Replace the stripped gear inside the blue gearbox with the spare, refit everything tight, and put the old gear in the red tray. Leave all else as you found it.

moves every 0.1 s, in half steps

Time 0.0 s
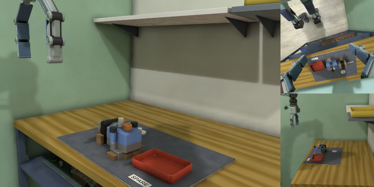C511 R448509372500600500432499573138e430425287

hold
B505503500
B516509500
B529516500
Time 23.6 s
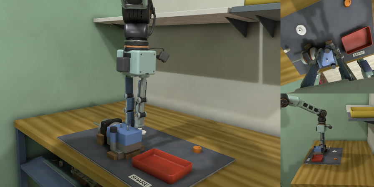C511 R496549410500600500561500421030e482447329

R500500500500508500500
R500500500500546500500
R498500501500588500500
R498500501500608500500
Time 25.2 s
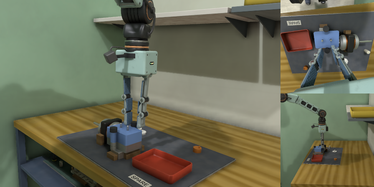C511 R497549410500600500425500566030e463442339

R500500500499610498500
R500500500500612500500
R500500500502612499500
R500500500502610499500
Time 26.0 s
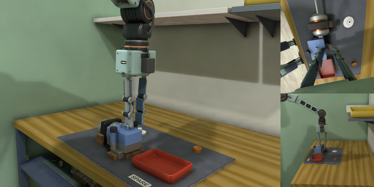C511 R496549410500600500566500576030e453442344

R500500500499612498500
R500500500499610498500
R500500500502602499500
R500500500502564499500
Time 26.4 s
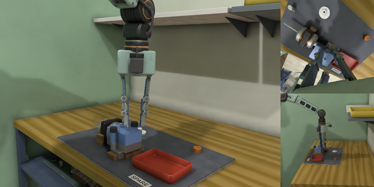C511 R496549410500600500600500498030e449442347

hold
R500500500
R500500500500500500482
hold
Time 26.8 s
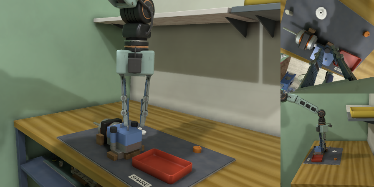C511 R496549410500600500600500494026e448443347

R500500500
hold
hold
hold
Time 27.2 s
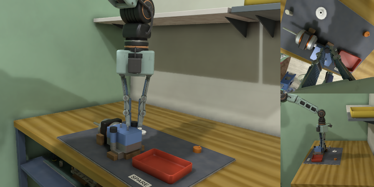C511 R496549410500600500600500494017e448443347

R500500500500492500500
R500500500500454500500
R500502500498414501500
R500502500498394501500
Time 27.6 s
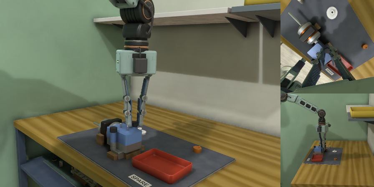C511 R496549410500600500593500537017e450442346

R500502500498388501500
R500502500501388502500
R500502500500390503500
R500502500498388501500
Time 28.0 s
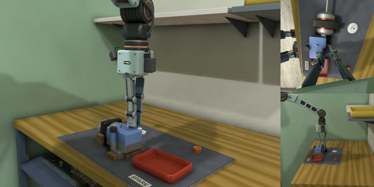C511 R496549410500600500535500594017e455441343

R500502500498388501500
R500502500498388501500
R500502500500388503500
R500502500500390503500
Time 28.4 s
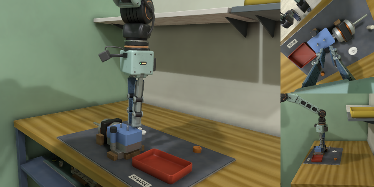C511 R496549410500600500454500589017e459441341

R500502500500388500500
R500502500500388500500e529502485
R500502500498390501500
R500502500498390501500
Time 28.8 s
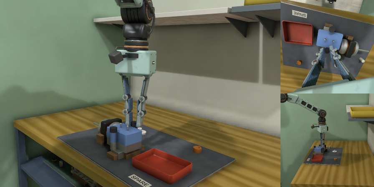C511 R496549410500600500403500525017e465442338

R500502500500388500500
R500502500501390502500
R500502500498390501500
R500502500498388501500
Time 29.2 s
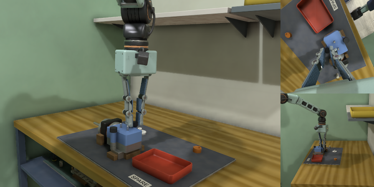C511 R496549410500600500417500445017e470443335

R500502500498388501500
R500502500501390502500
R500502500501388502500
R500502500498388501500
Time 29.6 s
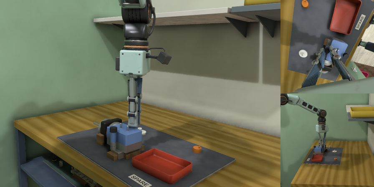C511 R496549410500600500485500401017e476444332

R500502500498390501500
R500502500500390500500
R500502500501398502500
R501502502501436502500
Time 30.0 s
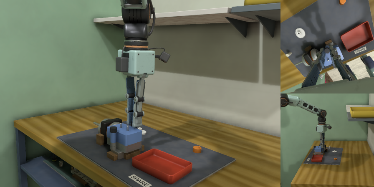C511 R496549410500600500552500414017e481447330

hold
R501502502500498500500
R501502502500500500500
R501502502500500500512
hold
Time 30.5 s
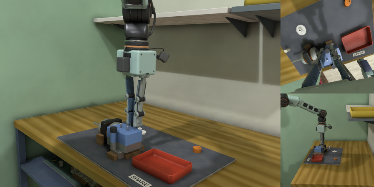C511 R496549410500600500561500421017e482447330

hold
hold
R497500500500508500500
R497500500500546500500
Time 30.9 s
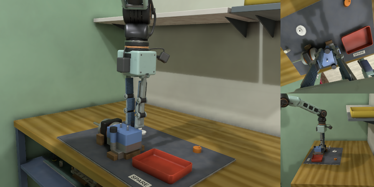C511 R497549410500600500560500420029e482447330

R500500500500586500500
R500500500500606500500
R500500500500610500500
R500500500500612500500
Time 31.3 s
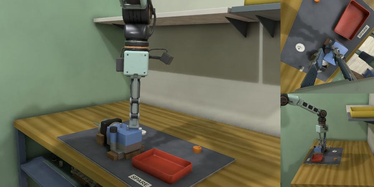C511 R496549410500600500491500400029e477445332

R500498500500612500500
R500498500499610498500
R500500500499610498500
R500500500500610500500
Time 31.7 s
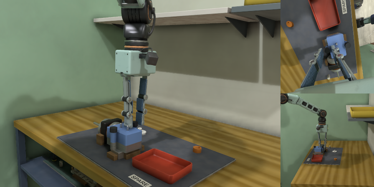C511 R496549410500600500420500440029e471443335

R499500498500612500500
R500500500500610500500
R500500500499612498500
R500500500499610498500
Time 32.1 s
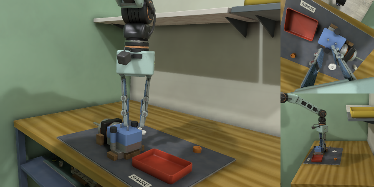C511 R497549410500600500402500520029e465442338

R500500500502612499500
R500500500502610499500
R499498498500612500500
R500498500500612500500
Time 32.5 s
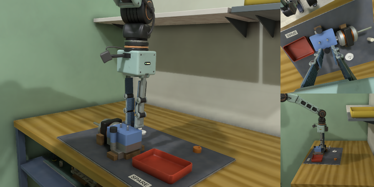C511 R496549410500600500449500586029e460441340

R500500500500612500500
R500500500499612498500
R500500500499610498500
R500500500500610500500e485500508
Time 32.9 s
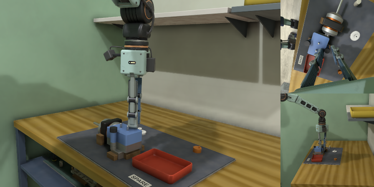C511 R496549410500600500529500596029e455441343

R500500500502612499500
R502500499502614499500
R499500498500610500500
R500500500500610500500
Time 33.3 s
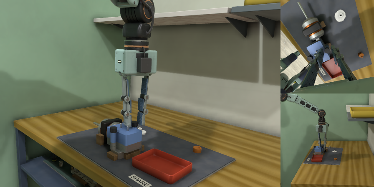C511 R496549410500600500591500541029e451442345

R500500500499600498500
R498500501499562498500
R500500500500524500500
hold
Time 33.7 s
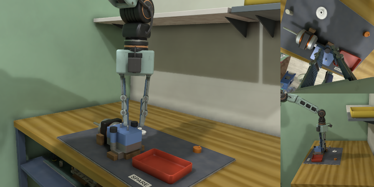C511 R496549410500600500600500494029e449442347

R502500499500500500483
hold
hold
hold
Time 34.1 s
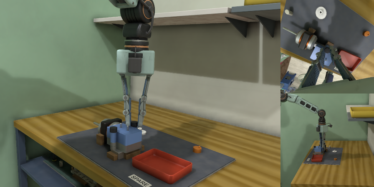C511 R496549410500600500600500494018e449442347

hold
R500500500500500500494
R500500500500492500500
R500500500500454500500
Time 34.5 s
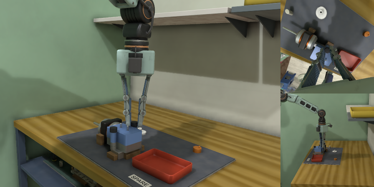C511 R496549410500600500600500496017e449442347

R500502500500412500500
R500502500500392500500
R498502501500392500500
R498502501500390503500
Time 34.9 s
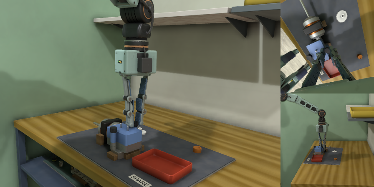C511 R497549410500600500577500564017e453441344

R498502501500388503500
R498502501500388503500
R498502501498390501500
R497502500498388501500
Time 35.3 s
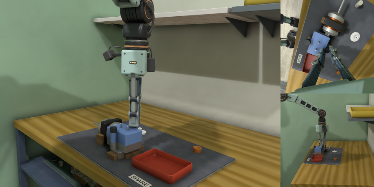C511 R497549410500600500504500600017e457441342

R497502500500390503500
R499502498500388503500
R499502498498386501500
R499502498498390501500
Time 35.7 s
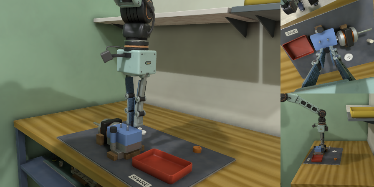C511 R497549410500600500429500570017e462441339

R499502498498388501500
R499502498498388501500
R499504498498388501500
R500504500498388501500
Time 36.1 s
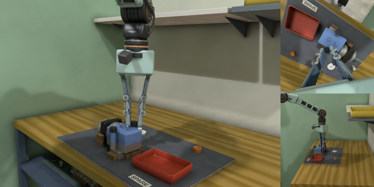C511 R496549410500600500400500494017e467442337

R500504500498388501500
R500504500498388501500
R502504499500390503500
R502504499500388503500
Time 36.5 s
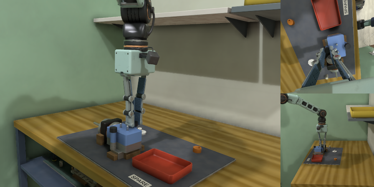C511 R496549410500600500438500422017e472443334

R502504499500390500500
R501504502500390500500
R501504502500388500500e536516487
R501504502500390500500
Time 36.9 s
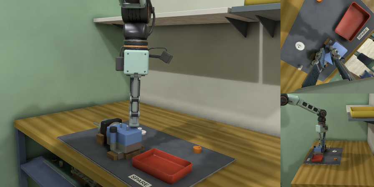C511 R496549410500600500516500401017e478445331

R501504502498400501500
R501504502498436501500
R501504502501476502500
hold
